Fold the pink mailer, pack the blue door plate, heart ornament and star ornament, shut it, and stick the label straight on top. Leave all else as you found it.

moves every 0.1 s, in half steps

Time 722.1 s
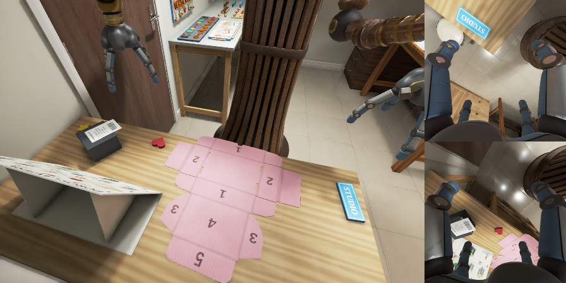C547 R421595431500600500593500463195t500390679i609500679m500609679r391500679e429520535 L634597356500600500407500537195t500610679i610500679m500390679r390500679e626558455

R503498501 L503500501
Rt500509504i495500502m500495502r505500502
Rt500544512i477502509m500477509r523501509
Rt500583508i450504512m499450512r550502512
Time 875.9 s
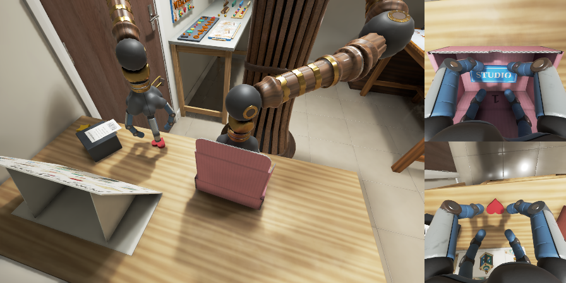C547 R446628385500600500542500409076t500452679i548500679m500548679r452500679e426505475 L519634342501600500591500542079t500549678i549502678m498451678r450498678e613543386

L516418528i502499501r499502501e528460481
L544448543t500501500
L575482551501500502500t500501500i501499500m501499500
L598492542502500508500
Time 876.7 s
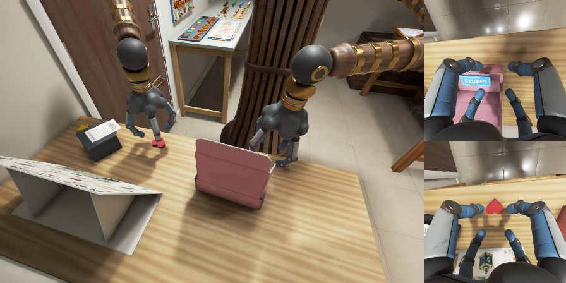C547 R446627385500600500542500409076t500452679i548500679m500548679r452500679e426505475 L548619353490599499591510540082t500551679i551500678m500449678r449500679e659541381

L599480456502504517500e604510523
L594480447502504517500e590510526
L585480439502504517500e571508525
L567482425501504515500
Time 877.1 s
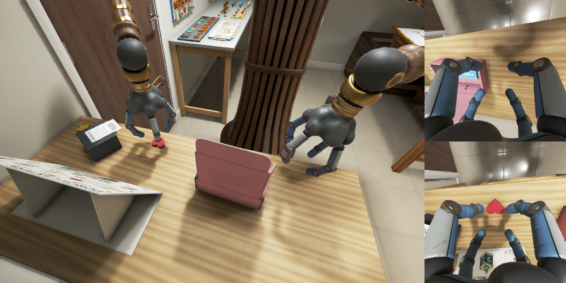C547 R446627385500600500542500409076t500452679i548500679m500548679r452500679e426505475 L568615343477597501590521537082t500551679i551500678m500449678r449500679e681542387

L548482408501502515500
L531482399501502515500
L523484403501504515500e475498490
L513490442
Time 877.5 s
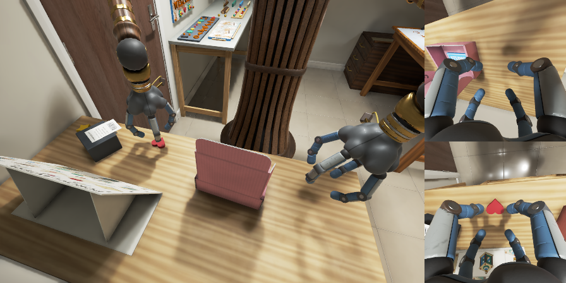C547 R446627385500600500542500409076t500452679i548500679m500548679r452500679e426505475 L576611323466594504588531535082t500551679i551500678m500449678r449500679e681543387

L506494481
hold
hold
L501498502498498501500
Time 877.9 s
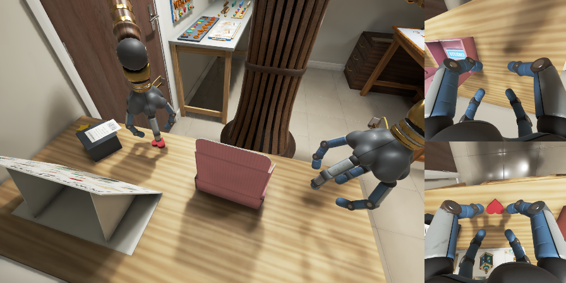C547 R446627385500600500542500409076t500452679i548500679m500548679r452500679e426505475 L578610318464593504588533535082t500551679i551500678m500449678r449500679e680543387

hold
L501500502
R502498499
hold
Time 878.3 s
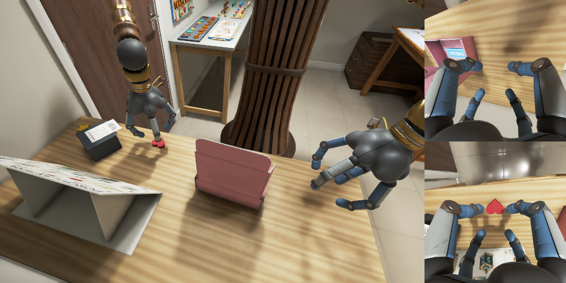C547 R446627385500600500542500409076t500452679i548500679m500548679r452500679e426505474 L577610318463593503587533535082t500551679i551500678m500449678r449500679e681543387

L502498504
hold
hold
R502530504
R500562504500502500500e506544481
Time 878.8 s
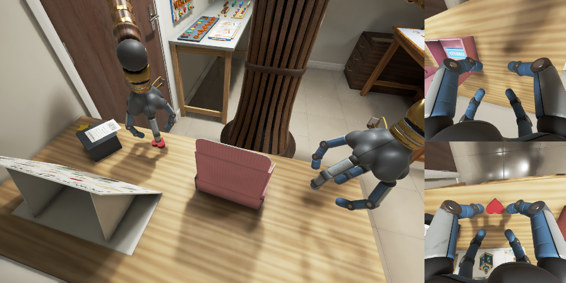C547 R446630385500600500542500409076t500452679i548500679m500548679r452500679e426507474 L578610318463593503587533535082t500551679i551500678m500449678r449500679e681543387

R502568504
R502554504
R502538504
R502528504
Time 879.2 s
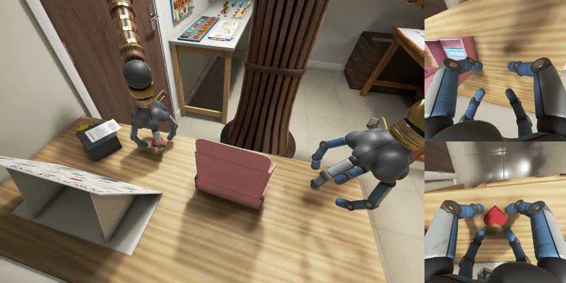C547 R446643385500600500541500409076t500452679i548500679m500548679r452500679e427516472 L577610318463593503588533535082t500551679i551500678m500449678r449500679e681543387

R501514502
hold
hold
Rt500503500i498500500m500497500r502500500
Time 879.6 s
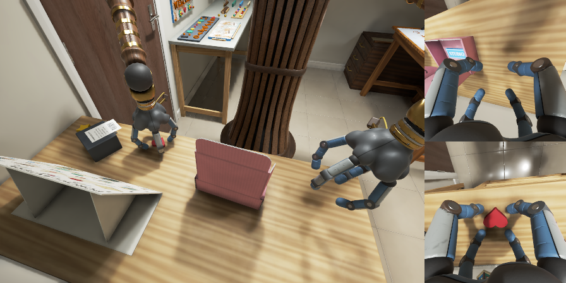C547 R446644385500600500541500409076t500452679i548500679m500547679r453500679e427517472 L578610318463593503587533535082t500551679i551500678m500449678r449500679e681543387

Rt500505500i496500500m500495500r505500500
Rt500505500i496500500
Rt500505500i496500500m500495500r505500500
Rt500505500i496500500m500495500r505500500
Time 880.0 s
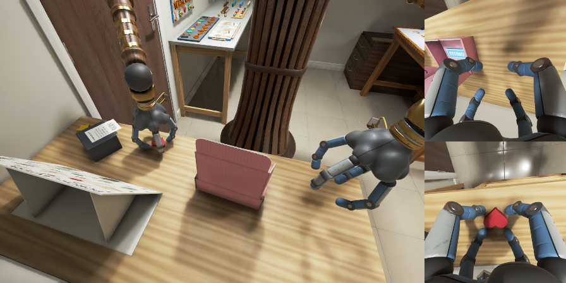C547 R446644385500600500541500409065t500458679i543500679m500542679r458500679e427517472 L577610318463593503587533535082t500551679i551500678m500449678r449500679e681543387

Rt500505500i496500500m500495500r505500500
Rt500505500i496500500m500495500r505500500
Rt500505500i496500500m500495500r505500500
Rt500505500i496500500m500495500r505500500
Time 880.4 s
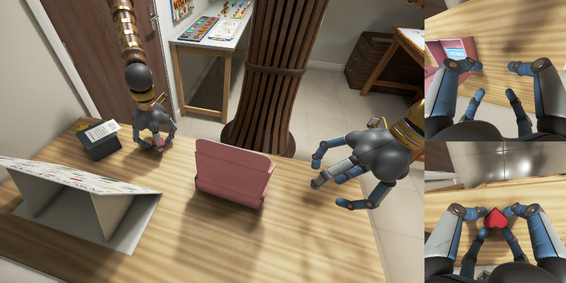C547 R446644385500600500541500409054t500463679i539500679m500537679r464500679e427517472 L577610318463593503587533535082t500551679i551500678m500449678r449500679e681543387

Rt500505500i496500500m500495500r505500500
Rt500505500i495500500m500495500r505500500
Rt500505500m500495500r505500500
Rt500501500i495500500m500495500r505500500
Rt500505497i494500497m500494497r506500497
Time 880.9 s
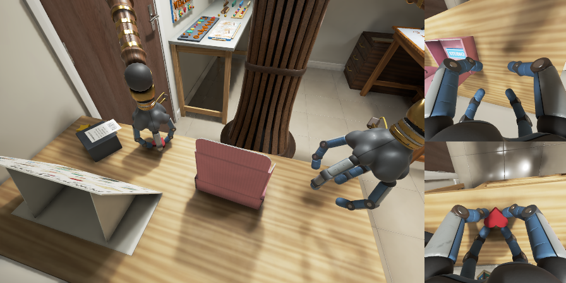C547 R446644385500600500541500409046t500467680i535500679m500532679r468500680e427517471 L578610318463593503587533535082t500551679i551500678m500449678r449500679e681543387

Rt500509495i487500494m500488494r512500494
Rt500513494i482500491m500483491r517500491
Rm501485493
Rm503487494
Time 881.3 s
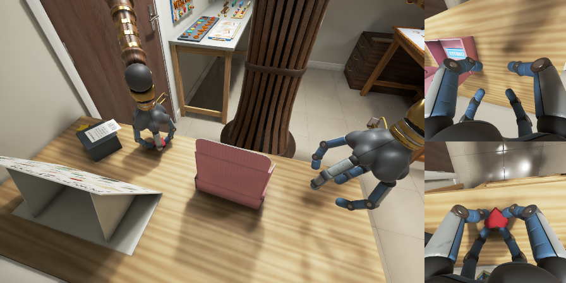C547 R446645385500600500541500409039t500469678i534500678m498528677r471501678e427517472 L577610318463593503587533535082t500551679i551500678m500449678r449500679e681543387

Rr515497493
hold
hold
Rm505488495r515496493
hold
hold
hold
Rm506488494r515495493
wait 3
Ri482501492m507489495r515495493
hold
hold
R502478504r514494493e502486495
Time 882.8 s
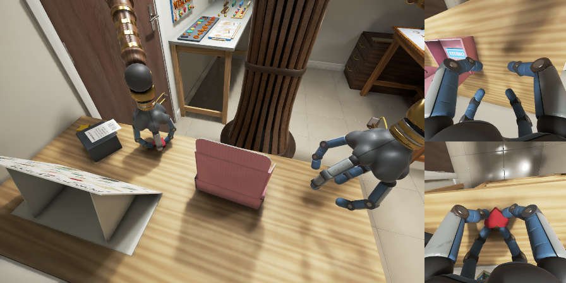C547 R446645385500600500541500409040t500469678i535500678m499528677r471501678e427517472 L577610318463593503587533535082t500551679i551500678m500449678r449500679e681543387

R502452504e499472498
R501420502e495454507
R505404502e497444508
R522422495m507490496r514493494e503458496
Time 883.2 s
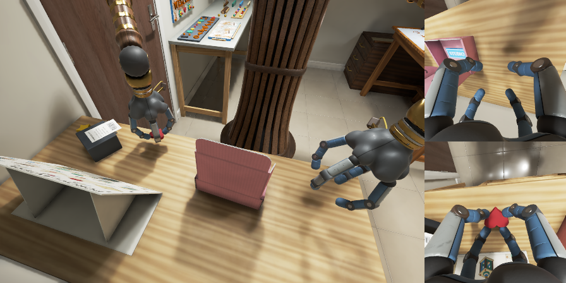C547 R446630385500600499541500409040t500469678i535499678m499528677r471501677e426506474 L577610318463593503588533535082t500551679i551500678m500449678r449500679e681543387

R546456493e509482482
R572478483e518490464
R594494481e526502449
R607496477i481502491m508490495r513493493e534500438
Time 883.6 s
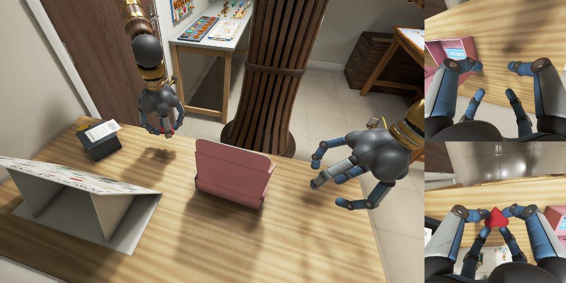C547 R460624382500600500541500409040t500469678i535499678m499528677r471500678e429502469 L577610318463593503588533535082t500551679i551500678m500449678r449500679e681543387

R611494475e538504434
R612496477500498500500e539512435
R612496477t500512494r513492494e544510433
R611498475e547512433
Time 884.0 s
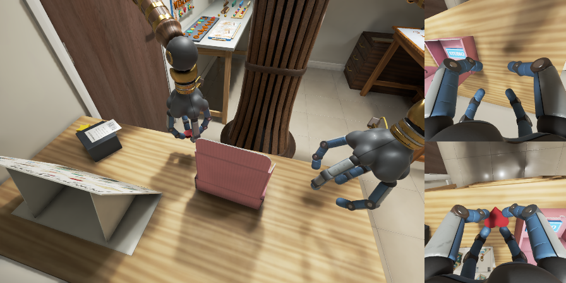C547 R484623376500600500542500409040t500469678i535499678m500528677r471500677e437502455 L578610318463593503587533535082t500551679i551500678m500449678r449500679e681543387

R611498471e554514430
R605496460e559518430
R598498450499498498500e565522429
R589498437e568528432
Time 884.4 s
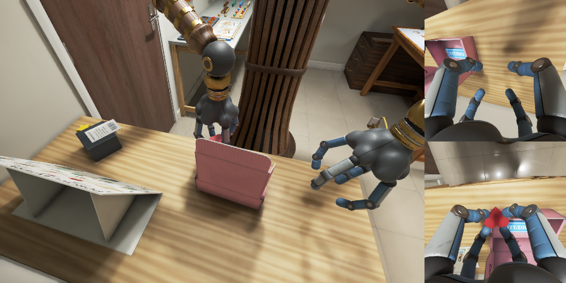C547 R507623367500600500542500409040t500469678i535499678m500528677r471500678e449504440 L578610318463593503587533535082t500551679i551500678m500449678r449500679e681543387

R574500424e574532433
R541496409e570534440
R513494410e561532453
R499496445
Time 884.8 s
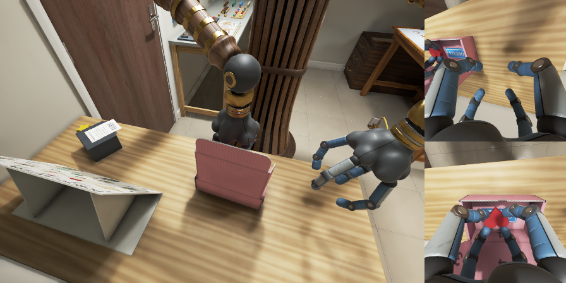C547 R517623348500600501542501409040t500469678i535499678m500529677r471500678e464510428 L578610318463593503587533535082t500551679i551500678m500449678r449500679e681543387

R498500483
Rt500511495i480502491m508491496r512492494
hold
R497498504
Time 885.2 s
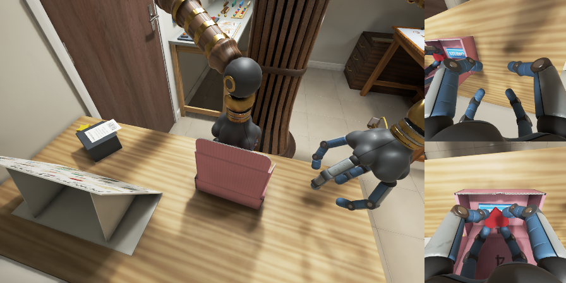C547 R517623346500600500542500409040t500469678i535499678m500529677r471499678e465511427 L578610318463593503587533535082t500551679i551500678m500449678r449500679e681543387

hold
R496498502
hold
R497498504
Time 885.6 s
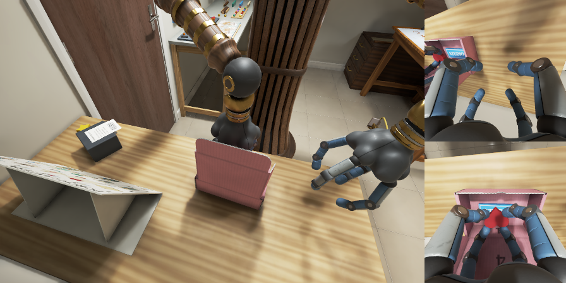C547 R517623346500600500542500409040t500469678i535500678m500529677r471499678e465511428 L578610318463593503587533535082t500551679i551500678m500449678r449500679e681543387

hold
hold
hold
R490520498502502504500
R479542495504502507500
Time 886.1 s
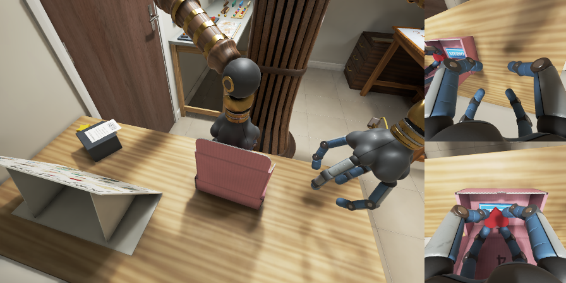C547 R516623346500600500542500409040t500469678i535500678m500529678r471499678e465512427 L578610318463593503587533535082t500551679i551500678m500449678r449500679e681543387

R479554497502500508500
R480552501500500504500e516536492
R487546505e514530493
R493536504
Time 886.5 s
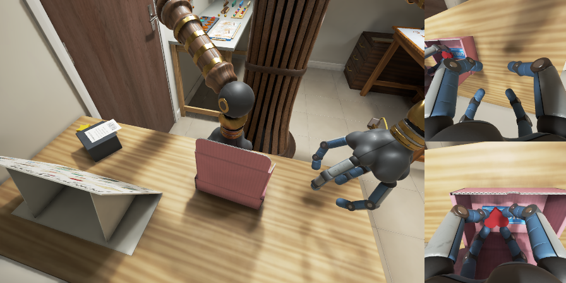C547 R512636345496600502541504409040t500469678i535500678m500529678r471499678e468519426 L578610318463593503587533535082t500551679i551500678m500449678r449500679e681543387

R497528504
R500520504
R501508502i479502490r511493495
hold
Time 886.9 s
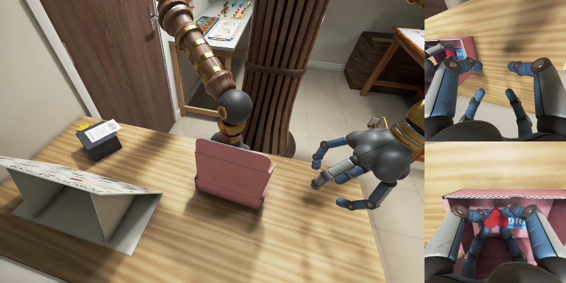C547 R511641345496600502542503409040t500469678i535499678m500529677r470499678e469522426 L578610318463593503587533535082t500551679i551500678m500449678r449500679e681543387

hold
R501500502501500502500t500509496i484501493m504493497r509496496
Rt500503499i495500498m502498499r503498499
Rt500499500i501500500m500501500r499500500
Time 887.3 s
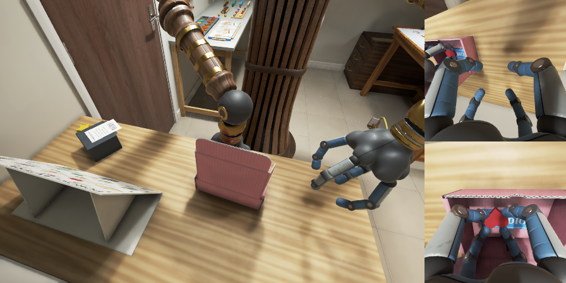C547 R511641345496600502542504409041t500468678i535499678m499529678r469499678e469522425 L578610318463593503587533535082t500551679i551500678m500449678r449500679e681543387

Rt500499500r499500500
Rt500498499i502500500m501502500r499500499
Rt500498499i503500500m501503500r498500499
Rt500495500i506501501m501507500r494500500
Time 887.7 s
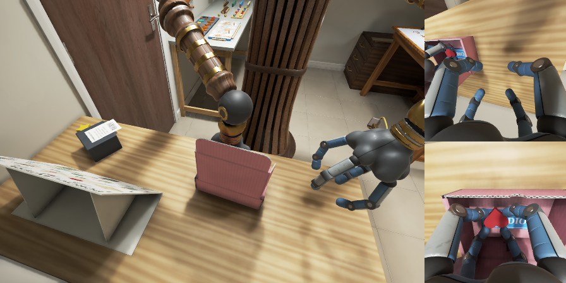C547 R511641345495600502542504409046t500466678i537499677m499531677r467499678e469522425 L578610318463593503587533535082t500551679i551500678m500449678r449500679e681543387

R500500504i507501501m501509501r493500501
Ri508501502m501510502
Rt500498501i508501502m501508502r498501501
Rm501507502r499501500
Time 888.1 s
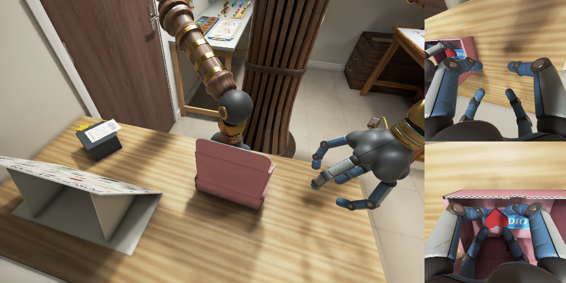C547 R511641345495600502542504409057t500461679i544500679m500538678r461500679e469522425 L578610318463593503587533535082t500551679i551500678m500449678r449500679e681543387

Ri499500500m501507502
Ri495500500m501507502
Ri494500500
R501498502m501506503
R501488502
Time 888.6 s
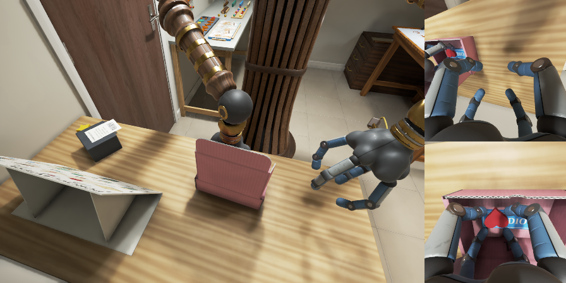C547 R511640345495600502542504409060t500461679i540500679m500540678r461500678e469522425 L578610318463593503587533535082t500551679i551500678m500449678r449500679e681543387

R503472501500500500500
R512448501499500498500m499500500e499476498
R522430504498500496500m499496499e496466500
R526430525497500495500m499495499e480460513
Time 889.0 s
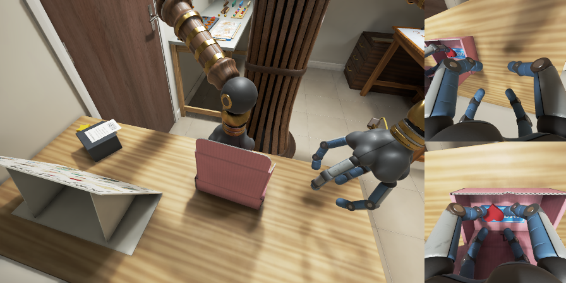C547 R514631345497600501542502409063t500461679i539500679m500543680r461500678e467515426 L578610318463593503587533535082t500551679i551500678m500449678r449500679e681543387

R519440551498502492500t500497500i503500500m500499499r497500501e464460523
R498464575499508494500t500494500i507500500m500504499r493500500e451466536
R475486587501516497500e446474543
R447496590502524499500r496500500
